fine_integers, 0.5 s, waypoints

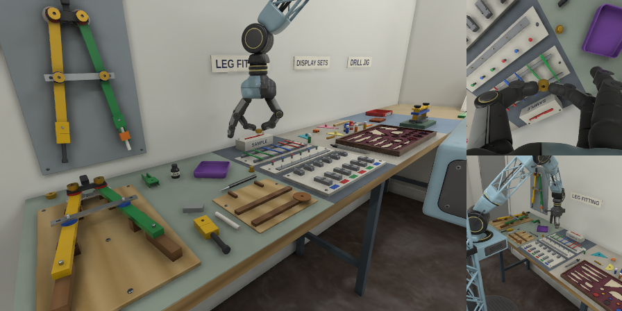R 682 -69 112, 0 0 -100, 66 75 0, 16, tips 0 -22 158, 30 95 176, 0 17 161, -30 95 176. Camera 140 532 297, 71 -63 -33, -67 -74 -4
68243,-6886,11184,11088,29351,-27,1596,0,-2216,15810,3034,9482,17602,0,1710,16056,-3034,9486,17610

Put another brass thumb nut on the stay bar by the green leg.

66841,8824,11213,10600,29546,88,140,0,-1718,15610,3034,9518,17561,0,962,15715,-3034,9585,17610
